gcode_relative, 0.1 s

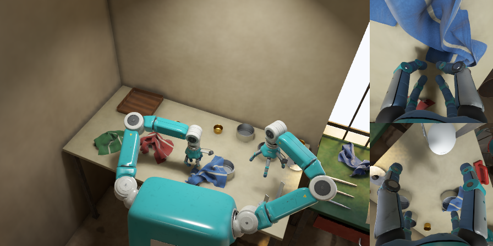R 374 -306 210, 0 0 -100, 0 100 0, 126, tips 0 -73 123, 72 0 123, 0 72 123, -72 0 123. L 396 47 58, -1 0 -100, -71 -71 1, 28, tips 0 21 123, 20 0 123, 0 -21 123, -20 0 123. Base. Camera -679 -217 1460, 68 20 -71, 28 -96 0

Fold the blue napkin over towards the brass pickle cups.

T2 G91 G1 X-0.3 Y-2.0 Z-6.1 A0.0 B0.0 C0.0 S27.7
